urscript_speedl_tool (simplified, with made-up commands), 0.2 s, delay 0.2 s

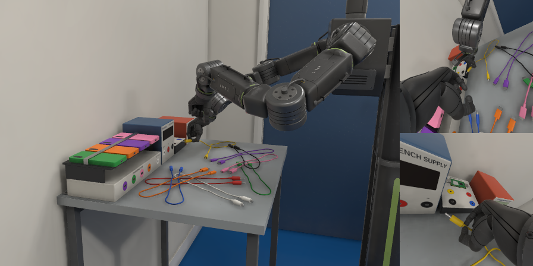R -25 393 1445, -14 98 -12, -56 2 83, 0, tips 14 30 90, 16 44 92, 6 37 56, -8 35 50, -18 34 45. L 13 274 1253, 0 100 0, 34 0 -94, 6, tips 15 -26 91, 15 -52 92, 5 -37 62, -8 -34 55, -18 -33 50. Base. Camera 1255, 0 24 97, 100 -1 0

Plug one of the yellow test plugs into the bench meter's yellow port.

right: speedl(in_tool([-0.226, 0.188, -0.105, 0.34, 0.17, 1.54]), a=5)
right: rq_move(255)
right: set_thumb([0.004, 0.004, -0.005])
right: set_index([0.003, -0.005, 0.000])
right: set_middle([0.000, 0.005, -0.007])
right: set_ring([0.000, 0.000, 0.000])
right: set_little([-0.001, 0.000, -0.006])
left: speedl(in_tool([0.000, 0.000, 0.000, 0.00, 0.00, 0.00]), a=5)
left: rq_move(236)
left: set_thumb([0.000, 0.000, 0.000])
left: set_index([0.000, 0.000, 0.000])
left: set_middle([0.000, 0.000, 0.000])
left: set_ring([0.000, 0.000, 0.000])
left: set_little([0.000, 0.000, 0.000])
set_base([0.000, 0.000, 0.00])
